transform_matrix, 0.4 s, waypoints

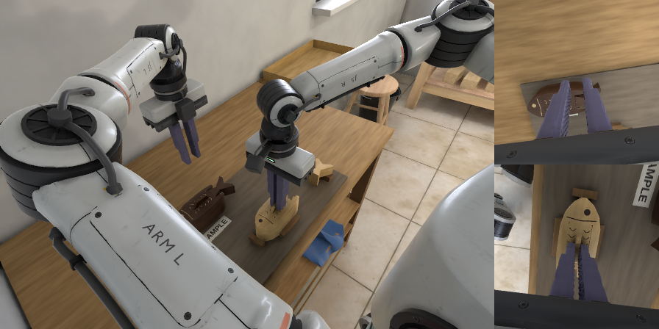R 412 84 83, 0 0 -100, 93 38 0, 6. L 590 220 154, 0 0 -100, 36 -93 0, 18. Base. Camera 95 285 576, 66 -28 -70, -45 -89 -7
right matrix: -0.380 0.925 0.001 0.412 0.925 0.380 0.000 0.084 0.000 0.001 -1.000 0.083; gripper: 0.006
left matrix: 0.932 0.362 0.001 0.590 0.362 -0.932 -0.001 0.220 0.001 0.002 -1.000 0.154; gripper: 0.018
base: 0.000 0.000 0.000

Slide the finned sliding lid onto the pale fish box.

right matrix: -0.380 0.925 0.001 0.411 0.925 0.380 0.000 0.086 -0.001 0.001 -1.000 0.083; gripper: 0.020
left matrix: 0.932 0.363 0.001 0.590 0.363 -0.932 -0.002 0.220 0.001 0.002 -1.000 0.154
